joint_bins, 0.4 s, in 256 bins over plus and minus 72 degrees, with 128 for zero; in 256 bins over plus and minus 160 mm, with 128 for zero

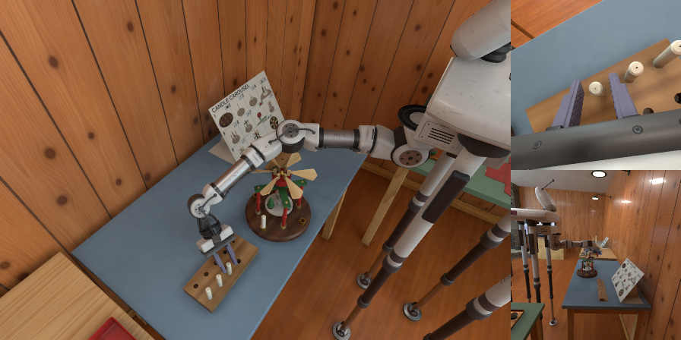R joints -21 91 -116 57 -36 74 77, 555 515 83, -58 15 -80, 25 97 0, 34. Torso joints 669. Base. Camera 228 832 990, 40 -57 -72, -81 -58 0

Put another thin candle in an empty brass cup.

127 126 127 127 127 126 128 78 128 128 128 128
